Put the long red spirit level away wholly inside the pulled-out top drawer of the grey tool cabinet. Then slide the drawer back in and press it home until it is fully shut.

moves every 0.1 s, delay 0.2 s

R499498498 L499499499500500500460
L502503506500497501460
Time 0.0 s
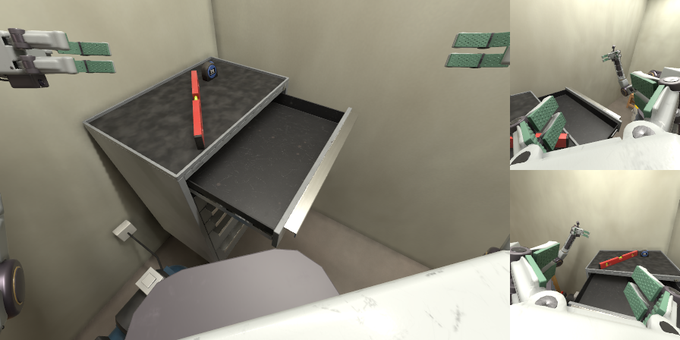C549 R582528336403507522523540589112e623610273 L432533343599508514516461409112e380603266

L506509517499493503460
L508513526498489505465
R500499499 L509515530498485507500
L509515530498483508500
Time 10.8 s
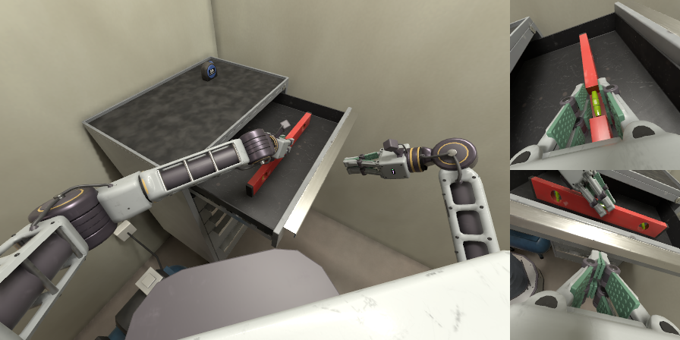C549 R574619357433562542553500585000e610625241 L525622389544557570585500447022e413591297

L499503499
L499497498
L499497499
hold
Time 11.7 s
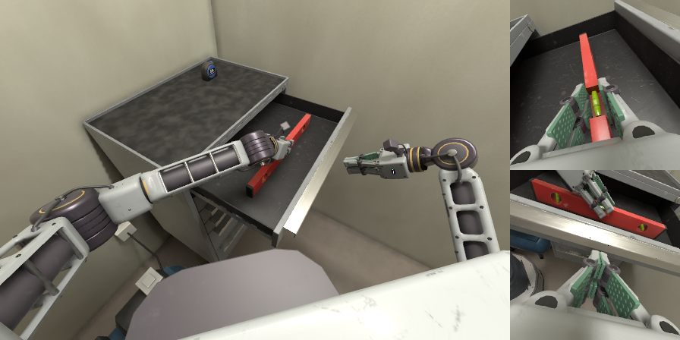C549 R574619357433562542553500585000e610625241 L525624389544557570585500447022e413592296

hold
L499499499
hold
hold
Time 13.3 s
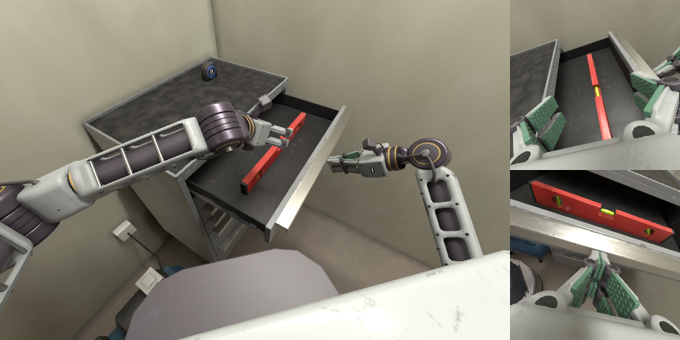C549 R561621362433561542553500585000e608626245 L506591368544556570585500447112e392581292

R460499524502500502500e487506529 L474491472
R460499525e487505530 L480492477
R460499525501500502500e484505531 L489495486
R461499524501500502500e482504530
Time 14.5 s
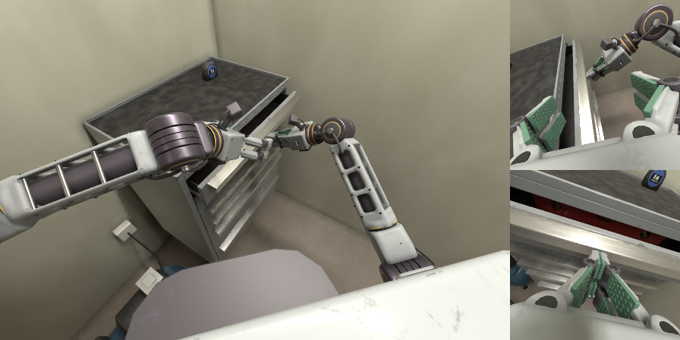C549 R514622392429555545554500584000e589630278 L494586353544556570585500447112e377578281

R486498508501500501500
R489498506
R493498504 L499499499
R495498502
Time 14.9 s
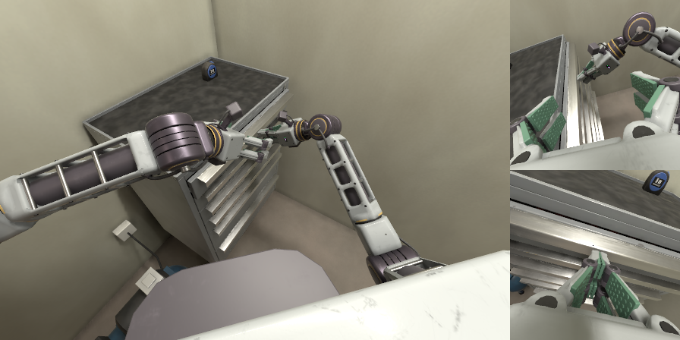C549 R507622396429554545554500584000e583630283 L494586352544556570585500447112e377578281

R496499501
R496499501500500501500
hold
R499498499
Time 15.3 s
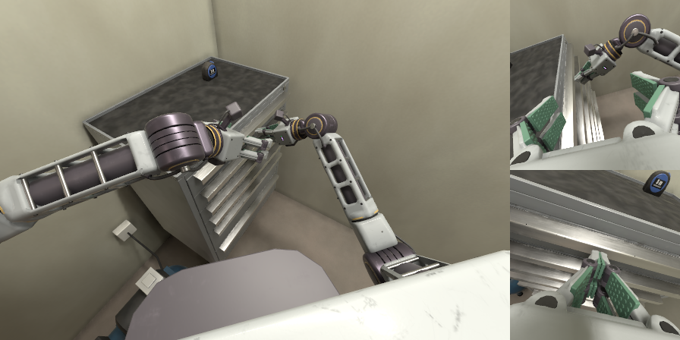C549 R504622397429553546554500584000e582630285 L494586352544556570585500447112e377578280

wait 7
R499498500
R497498501
R495499502
R494499502
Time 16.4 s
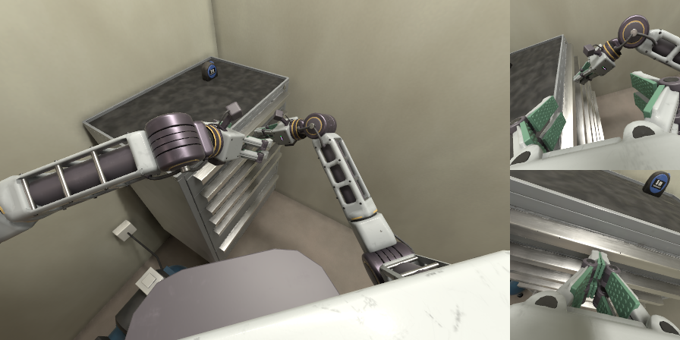C549 R504622398428553545554500584000e581630285 L494586352544556570585500447112e377578280

R492499504
R491499505
R499499500 L498499500
R498499500 L497499500
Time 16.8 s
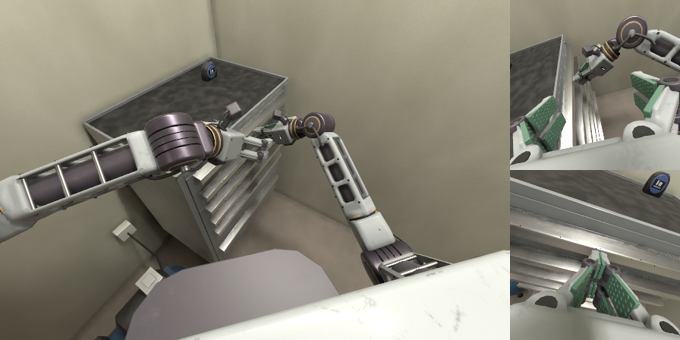C549 R503622399428553545553500585000e580630287 L493586353544556570585500447112e376578281

hold
R498499500 L501498498
hold
L500499499
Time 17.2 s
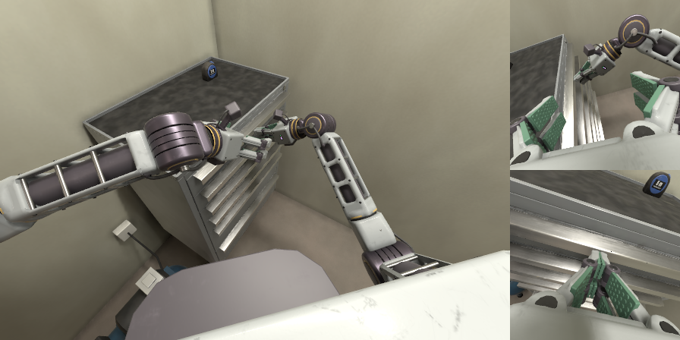C549 R503622398428553545553500585000e581630286 L493586353544556570585500447112e376578280

R503497496500500499540
R513493490500500499540
R525490483500500500540
R532488478500500500540
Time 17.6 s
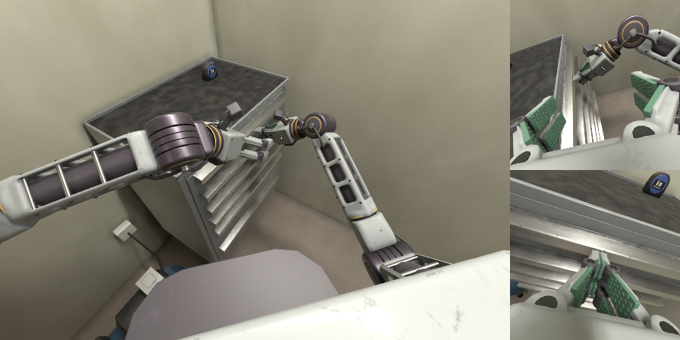C549 R504621398428553545553500585001e582630285 L494586353544556570585500447112e377578281

R533488477500500500540e518501482 L500498498
R530488479500500500540
R526490482500500500540
R522491485500499500540
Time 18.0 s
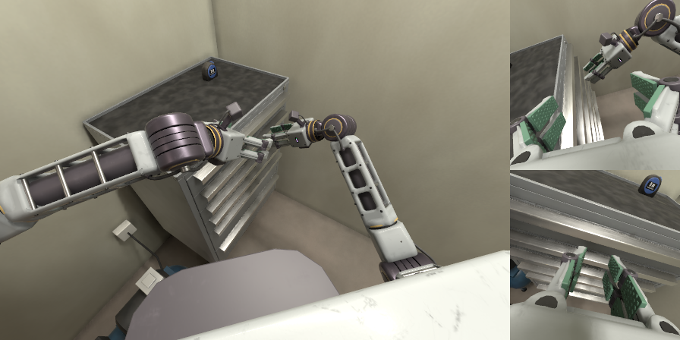C549 R516617390429553546554500584040e590630278 L494586352544556570585500447112e376578280

R515493489500499500540
R507496495500500500540
R501498498500500500540
R499498499500500500540
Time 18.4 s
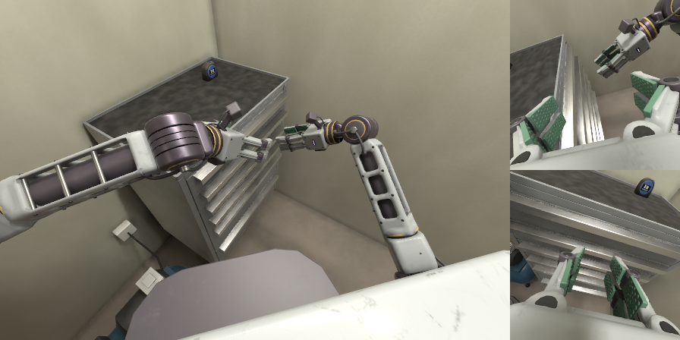C549 R526614384428553546554500584054e596630272 L493586353544556570585500447112e376578280

R499498499
hold
hold
hold
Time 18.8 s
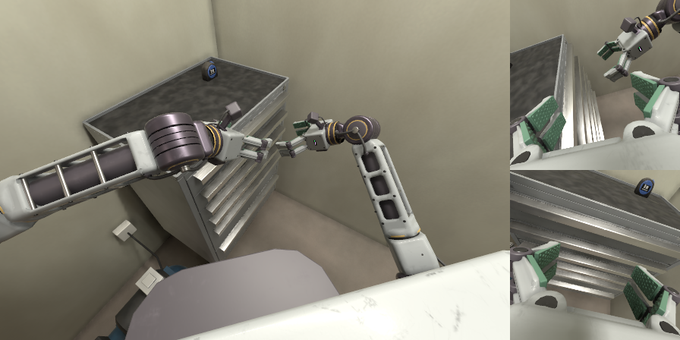C549 R526614383428553546554500584112e596630272 L493586353544556570585500447112e376578280

hold
hold
hold
hold
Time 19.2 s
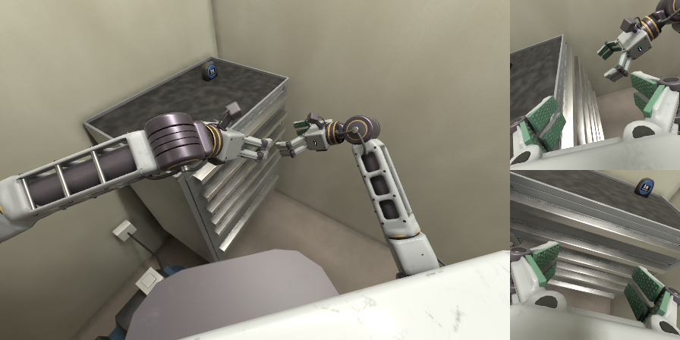C549 R526614384428553545554500584112e596630272 L493586353544556570585500447112e376578280

hold
hold
hold
hold
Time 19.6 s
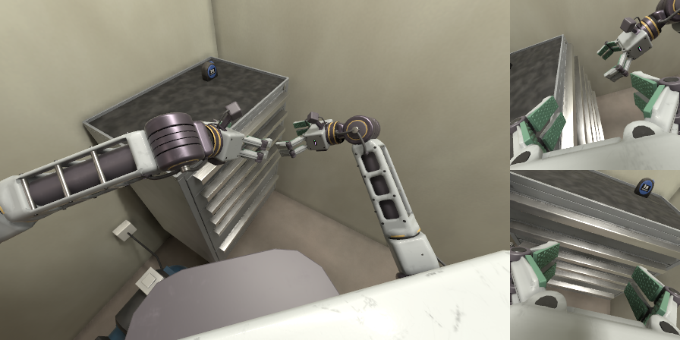C549 R526614384428553545554500584112e596630272 L493586353544556570585500447112e376578280

done
